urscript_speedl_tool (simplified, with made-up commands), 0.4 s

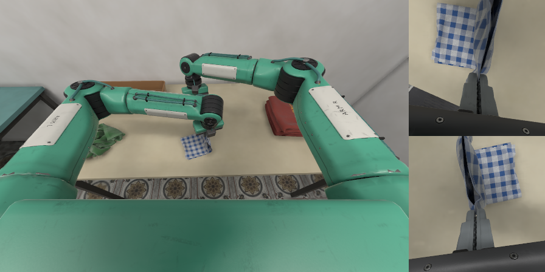R -33 482 487, 9 96 -25, -95 1 -31, 2. L 8 502 361, -7 97 25, 95 -1 32, 2. Base. Head 0 55. Camera 1486, 0 82 57, 100 0 0

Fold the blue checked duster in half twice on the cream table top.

right: speedl(in_tool([-0.015, -0.003, 0.002, 0.01, 0.02, -0.06]), a=5)
right: rq_move(255)
left: speedl(in_tool([0.012, 0.008, -0.022, 0.04, -0.17, -0.04]), a=5)
left: rq_move(255)
set_base([0.000, 0.000, 0.000])
set_head([0.00, 0.00])
